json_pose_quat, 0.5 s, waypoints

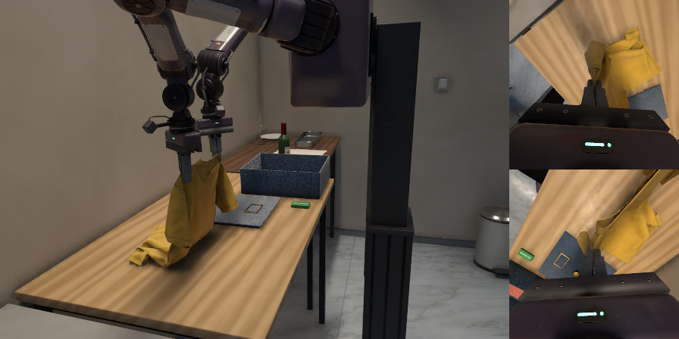R 400 -50 1050, -6 6 -100, 71 71 0, 2. L 397 158 1048, 0 0 -100, 82 -57 0, 3. Base. Camera -80 1010 1333, 31 -91 -27, -95 -31 -4
{"right": {"position": [0.400, -0.050, 1.050], "rotation": [0.040, -0.381, -0.923, -0.016], "gripper": 0.002}, "left": {"position": [0.397, 0.158, 1.048], "rotation": [0.000, 0.887, 0.462, 0.002], "gripper": 0.003}, "base": [0.000, 0.000, 0.000]}

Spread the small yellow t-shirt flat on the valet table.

{"right": {"position": [0.364, -0.051, 1.014], "rotation": [0.040, -0.381, -0.924, -0.015], "gripper": 0.000}, "left": {"position": [0.363, 0.158, 1.012], "rotation": [0.001, 0.887, 0.462, 0.002], "gripper": 0.000}}
